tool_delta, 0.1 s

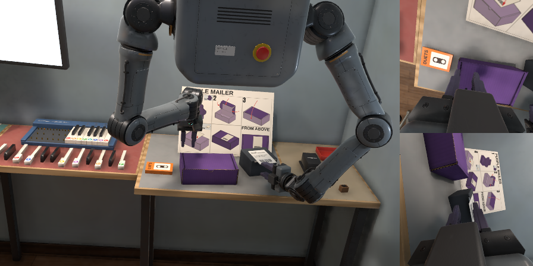R 312 760 1383, -45 16 88, -5 -99 15, 31. L 6 707 1462, -2 98 17, 100 0 10, 30. Base. Camera 835, 3 41 91, 100 -8 0

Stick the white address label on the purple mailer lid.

R468500496488505498500 L500499500
